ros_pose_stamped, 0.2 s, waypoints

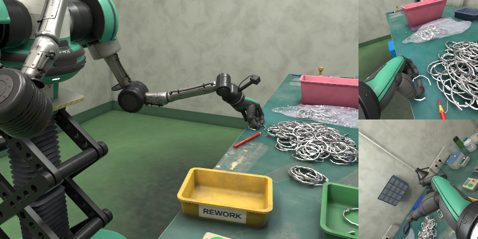R 467 -28 482, 73 69 1, 69 -73 -7, 96, tips 15 -12 123, 21 106 124, 4 106 125, -13 107 122, -28 104 102. L 595 445 -4, 48 -5 -88, -11 -99 -1, 7, tips 18 -31 106, 18 -62 108, 6 -43 74, -10 -40 66, -21 -39 60. Camera 786 -670 385, -40 86 -31, 91 42 0
right_pose: {position: {x: 0.4666, y: -0.0276, z: 0.4820}, orientation: {x: -0.663, y: -0.238, z: -0.651, w: 0.284}}
right_gripper: {position: 0.0960}
right_thumb: {thumb_x: 0.0149, thumb_y: -0.0120, thumb_z: 0.1231}
right_index: {index_x: 0.0211, index_y: 0.1056, index_z: 0.1242}
right_middle: {middle_x: 0.0039, middle_y: 0.1063, middle_z: 0.1253}
right_ring: {ring_x: -0.0126, ring_y: 0.1067, ring_z: 0.1216}
right_little: {little_x: -0.0281, little_y: 0.1044, little_z: 0.1022}
left_pose: {position: {x: 0.5954, y: 0.4448, z: -0.0036}, orientation: {x: 0.967, y: -0.056, z: 0.248, w: 0.010}}
left_gripper: {position: 0.0071}
left_thumb: {thumb_x: 0.0181, thumb_y: -0.0307, thumb_z: 0.1060}
left_index: {index_x: 0.0179, index_y: -0.0623, index_z: 0.1077}
left_middle: {middle_x: 0.0062, middle_y: -0.0433, middle_z: 0.0741}
left_ring: {ring_x: -0.0096, ring_y: -0.0405, ring_z: 0.0661}
left_little: {little_x: -0.0213, little_y: -0.0388, little_z: 0.0596}

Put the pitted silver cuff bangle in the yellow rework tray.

right_pose: {position: {x: 0.4672, y: -0.0270, z: 0.4820}, orientation: {x: -0.663, y: -0.238, z: -0.651, w: 0.284}}
left_pose: {position: {x: 0.5956, y: 0.4450, z: -0.0060}, orientation: {x: 0.967, y: -0.055, z: 0.247, w: 0.010}}
left_gripper: {position: 0.0014}
left_thumb: {thumb_x: 0.0180, thumb_y: -0.0343, thumb_z: 0.1060}
left_index: {index_x: 0.0179, index_y: -0.0573, index_z: 0.1077}
left_middle: {middle_x: 0.0061, middle_y: -0.0432, middle_z: 0.0739}
left_ring: {ring_x: -0.0096, ring_y: -0.0406, ring_z: 0.0661}
left_little: {little_x: -0.0208, little_y: -0.0388, little_z: 0.0601}
